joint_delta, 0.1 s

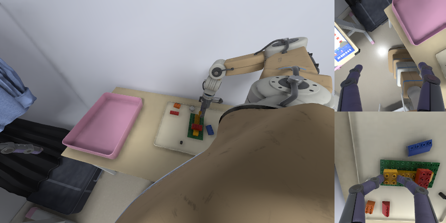R joints 79 87 -108 104 -61 -8 -17, 234 -533 815, 0 0 -100, -53 85 0, 25, tips 0 -21 145, 0 20 146. L joints 125 20 -108 94 -83 32 -110, 401 194 1089, 0 0 -100, 0 -100 0, 126, tips 0 75 146, 0 -74 147. Torso joints 526. Base. Head -45 51. Camera 74 -56 1390, 44 -44 -78, -71 -71 0

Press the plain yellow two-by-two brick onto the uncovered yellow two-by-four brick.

R492461502477506503524485t500528486i500459477 L501501502503500500502500 B500500500
